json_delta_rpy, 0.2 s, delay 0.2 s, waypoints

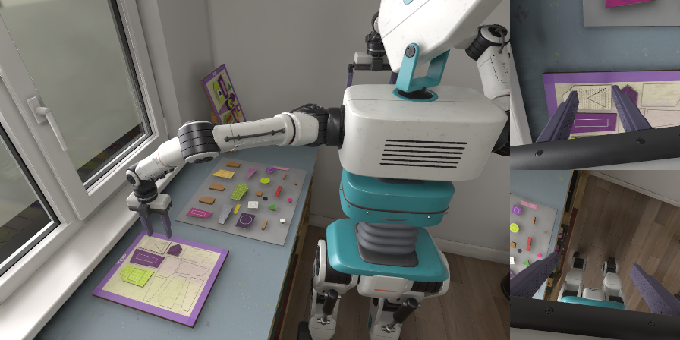R 371 40 1151, 0 0 -100, 0 -100 0, 128. L -30 737 821, 0 0 -100, -4 -100 0, 59. Base. Camera -673 280 1590, 80 14 -59, 14 -99 -4

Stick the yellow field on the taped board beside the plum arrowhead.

{"right": {"position": {"x": -0.5, "y": -0.2, "z": -0.2}, "rotation": {"roll": 0.1, "pitch": 0.0, "yaw": 0.0}}, "left": {"position": {"x": 96.6, "y": -31.4, "z": 3.2}, "rotation": {"roll": 0.1, "pitch": -0.4, "yaw": -8.1}, "grip": 0.80}, "base": {"forward": -0.2, "left": 0.0, "turn_left": 0.0}}
